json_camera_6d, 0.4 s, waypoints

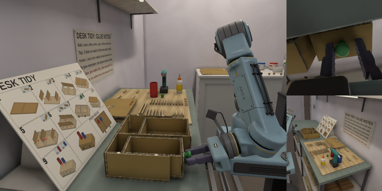R 129 160 558, -94 27 20, -12 27 -96, 32. Base. Camera 1205, -3 -96 -26
{"arm": {"position": [0.129, 0.160, 0.558], "rotation": [0.312, 0.925, 0.216, -0.123, 0.265, -0.956], "gripper": 0.032}, "base": [0.000, 0.000, 0.000]}

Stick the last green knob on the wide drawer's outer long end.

{"arm": {"position": [0.129, 0.159, 0.561], "rotation": [0.311, 0.925, 0.216, -0.123, 0.265, -0.956], "gripper": 0.032}, "base": [0.000, 0.000, 0.000]}
